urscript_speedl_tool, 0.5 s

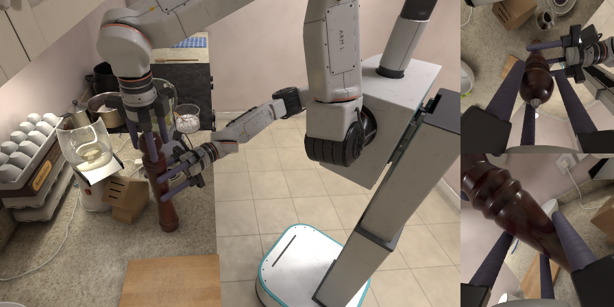R -180 517 457, -70 0 -71, -71 -6 70, 71. L -178 404 474, 0 100 0, 65 0 76, 60. Camera 727, 1 66 75, 100 -2 0

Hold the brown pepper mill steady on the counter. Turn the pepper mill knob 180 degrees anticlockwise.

speedl(in_tool([-0.001, -0.001, -0.001, 0.01, 0.00, 0.01]), a=5) # right
rq_move(121) # right
speedl(in_tool([-0.001, 0.000, -0.001, 0.00, 0.01, 0.00]), a=5) # left
rq_move(160) # left
